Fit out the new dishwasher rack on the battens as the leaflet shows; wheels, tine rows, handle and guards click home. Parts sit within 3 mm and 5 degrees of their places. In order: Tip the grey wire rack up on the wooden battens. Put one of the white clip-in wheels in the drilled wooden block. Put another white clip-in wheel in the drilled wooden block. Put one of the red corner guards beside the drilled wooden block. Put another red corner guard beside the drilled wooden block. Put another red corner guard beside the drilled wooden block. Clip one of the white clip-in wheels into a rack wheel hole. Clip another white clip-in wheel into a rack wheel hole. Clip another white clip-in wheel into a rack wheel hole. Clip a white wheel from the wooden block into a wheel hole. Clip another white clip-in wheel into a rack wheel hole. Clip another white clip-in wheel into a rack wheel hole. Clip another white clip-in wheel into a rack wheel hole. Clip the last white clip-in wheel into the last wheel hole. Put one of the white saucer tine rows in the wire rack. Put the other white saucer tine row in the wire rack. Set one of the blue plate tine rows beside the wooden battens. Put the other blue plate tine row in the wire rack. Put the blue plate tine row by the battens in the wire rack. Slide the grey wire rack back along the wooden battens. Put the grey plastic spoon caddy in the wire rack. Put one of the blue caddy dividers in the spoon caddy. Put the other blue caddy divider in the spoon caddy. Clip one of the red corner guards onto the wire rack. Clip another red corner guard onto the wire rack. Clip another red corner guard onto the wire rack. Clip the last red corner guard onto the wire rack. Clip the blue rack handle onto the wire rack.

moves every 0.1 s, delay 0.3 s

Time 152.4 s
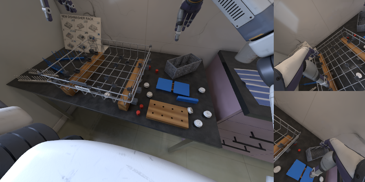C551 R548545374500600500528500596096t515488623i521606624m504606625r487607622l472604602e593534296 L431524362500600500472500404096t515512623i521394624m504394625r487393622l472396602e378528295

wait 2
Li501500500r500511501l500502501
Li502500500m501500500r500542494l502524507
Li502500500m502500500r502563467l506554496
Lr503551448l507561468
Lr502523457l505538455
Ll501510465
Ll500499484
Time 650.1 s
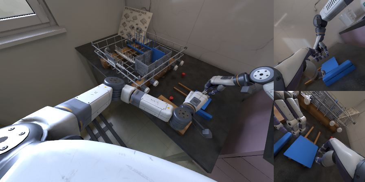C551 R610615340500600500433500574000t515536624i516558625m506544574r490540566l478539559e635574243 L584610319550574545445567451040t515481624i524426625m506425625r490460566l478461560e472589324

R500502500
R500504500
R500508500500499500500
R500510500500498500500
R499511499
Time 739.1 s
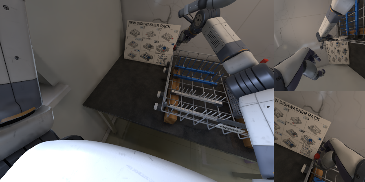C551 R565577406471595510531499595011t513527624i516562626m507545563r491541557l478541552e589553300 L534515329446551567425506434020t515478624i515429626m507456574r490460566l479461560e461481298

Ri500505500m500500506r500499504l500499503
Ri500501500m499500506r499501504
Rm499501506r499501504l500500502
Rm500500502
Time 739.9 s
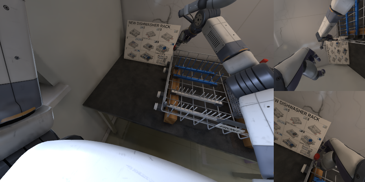C551 R565576406471595510531500595020t515522624i515571626m506544573r490541565l478539557e589553300 L534515329446551567425506434020t515478624i515429626m507456574r490460566l479461560e461481298

R500498499l501500501
R500495499
R500490499
R500484499
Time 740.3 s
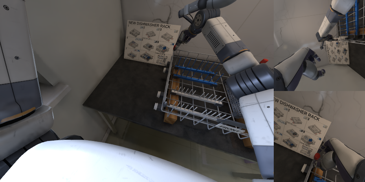C551 R565577406471595510531500595020t515522624i515571626m506544574r490540566l478539559e589553300 L534515329446551567425506434020t515478624i515429626m507456574r490460566l479461560e461481298

R502478498
R505477496t501497500i500503500
R513481489499500499500e513490493
R523487481t500497500e527495487
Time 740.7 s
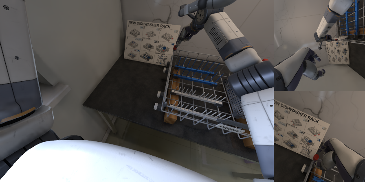C551 R565571406471595510531500595020t515522624i515571626m506544574r490540566l479539560e589551300 L534515329446551567425506434020t515478624i515429626m507456574r490460566l479461560e461481298

R534494474499500498500
R539499470
R541502467499500498500
R541502467499500498500
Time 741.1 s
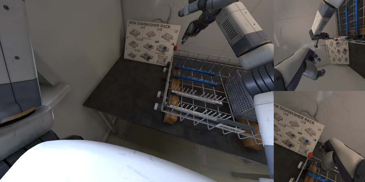C551 R573564400473596509531500595024t515520624i515574626m506544574r490540566l479539560e595547297 L534515329446552567425506434020t515478624i515429626m507456574r490460566l479461560e461481298

R540501467499500498500
R541502467499500498500
R541502468499499498500
R541502467e527501468
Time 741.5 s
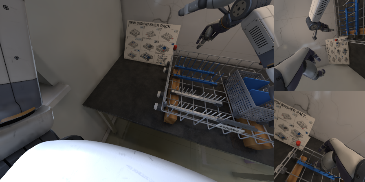C551 R590564386476597509531499595025t515519624i515574626m506544574r490540566l479539560e611551286 L534515329446552567425506434020t515478624i515429626m507456574r490460566l479461560e461481298

R540501467499500498500e524500469
R541501467499500498500e521503468
R540502468499500498500e518504470
R540502468499500498500e517502468
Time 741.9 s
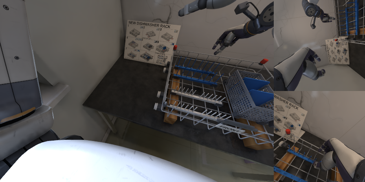C551 R608565371478597508531499595025t515519624i515574626m506544574r490540566l479539560e624554273 L534515329446552567425506434020t515478624i515429626m507456574r490460566l479461560e461481298

R540502468499500498500e515500470
R541501468499500498500e513500469
R540501467499500498500e511500471
R541501467499500498500e510499471
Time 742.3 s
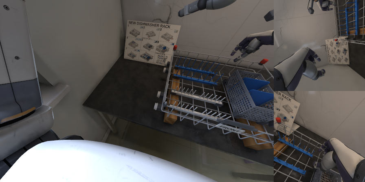C551 R626566357482598507531499595025t515519624i515574626m506544574r490540566l479539560e632556259 L534515329446552567425506434020t515478624i515429626m507456574r490460566l479461560e461481298

R541502467499500498500e509497471
R541502467499500498500
R539502467499500498500
R538506466499500498500
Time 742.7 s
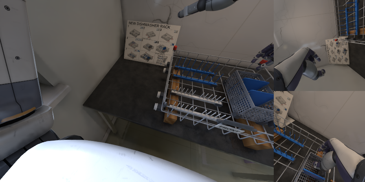C551 R641567345484599506531499595025t515519624i515574626m506544574r490540566l479539560e638556245 L534515329446552567425506434020t515478624i515429626m507456574r490460566l479461560e461481299

R536510464499500498500
R533513463499500498500
R532515461499500498500
R530516461499500498500
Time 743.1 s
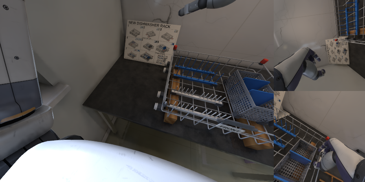C551 R659568331487599505531500595025t515519624i515574626m506544574r490540566l479539560e640555233 L534515329446552567425506434020t515478624i515429626m507456574r490460566l479461560e461481298

R530517461499500497500
R530517461
R530517461499500498500
R530518461499500498500
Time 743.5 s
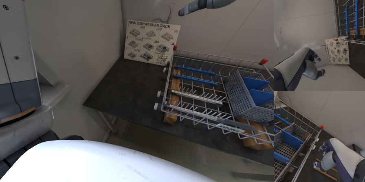C551 R674575312491600503531500595025t515519624i515574626m506544574r490540566l479539560e641555219 L534515329446552567425506434020t515478624i515429626m507456574r490460566l479461560e461481298

R530518461499500498500
R530517461499500498500
R530517461499500498500
R530517461499500498500
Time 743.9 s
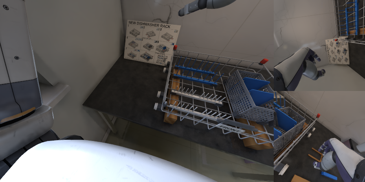C551 R686582297494600502531500595025t515519624i515574626m506544574r490540566l479539560e640552206 L534515329446552567425506434020t515478624i515429626m507456574r490460566l479461560e461481298

R530517461500500497500
R530518461
R527518465499500498500
R523519471
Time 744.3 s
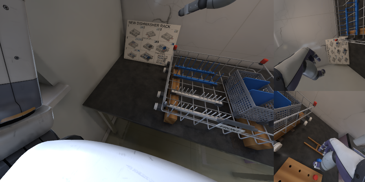C551 R701590278497600501531500595025t515519624i515574626m506544574r490540566l479539560e638549199 L534515329446552567425506434020t515478624i515429626m507456574r490460566l479461560e461481298

R515520481499500499500
R508521489
R503517495
R501511499
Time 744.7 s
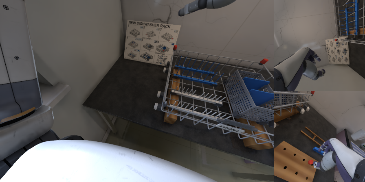C551 R712598264499600500531500595025t515519624i515574626m506544574r490540566l479539560e638548198 L534515329446552567425506434020t515478624i515429626m507456574r490460566l479461560e461481298

R500505500500500499500
hold
hold
hold
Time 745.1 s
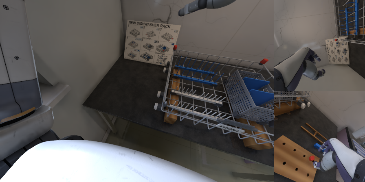C551 R713604262500600500531500595025t515519624i515574626m506544574r490540566l479539560e638549199 L534515329446552567425506434020t515478624i515429626m507456574r490460566l479461560e461481298

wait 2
R500506501
R501512501
R501519501
R501522501500500501500
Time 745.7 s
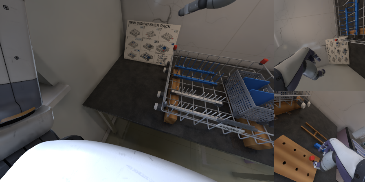C551 R713604262500600500531500595025t515519624i515574626m506544574r490540566l479539560e638549199 L534515329446551567425506434020t515478624i515429626m507456574r490460566l479461560e461481298

R501521501
R500518501
R500513500
R500509500
